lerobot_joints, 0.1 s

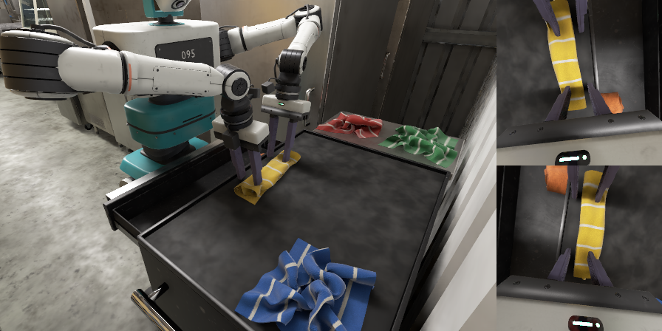R joints 107 34 -108 110 -77 66 -20, 422 -73 983, 2 21 -98, 100 1 3, 42. L joints 109 34 -111 111 -77 64 -17, 417 72 981, 3 -20 -98, -100 -1 -3, 43. Torso joints 402. Base. Camera 780 -538 1382, -52 67 -53, 79 61 0
{"right_j1.pos": 106.8, "right_j2.pos": 34.3, "right_j3.pos": -108.2, "right_j4.pos": 109.8, "right_j5.pos": -77.0, "right_j6.pos": 65.5, "right_j7.pos": -19.5, "right_grip.pos": 33, "left_j1.pos": 108.8, "left_j2.pos": 33.5, "left_j3.pos": -110.8, "left_j4.pos": 111.1, "left_j5.pos": -76.8, "left_j6.pos": 63.6, "left_j7.pos": -16.9, "left_grip.pos": 33, "t1.pos": 402.2, "forward.pos": 0.0, "left.pos": 0.0, "turn_left.pos": 0.0}

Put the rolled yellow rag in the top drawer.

{"right_j1.pos": 106.1, "right_j2.pos": 34.2, "right_j3.pos": -108.6, "right_j4.pos": 109.6, "right_j5.pos": -77.7, "right_j6.pos": 65.0, "right_j7.pos": -19.6, "right_grip.pos": 33, "left_j1.pos": 108.2, "left_j2.pos": 33.4, "left_j3.pos": -111.3, "left_j4.pos": 110.9, "left_j5.pos": -77.5, "left_j6.pos": 63.0, "left_j7.pos": -16.9, "left_grip.pos": 31, "t1.pos": 402.2, "forward.pos": 0.0, "left.pos": 0.0, "turn_left.pos": 0.0}
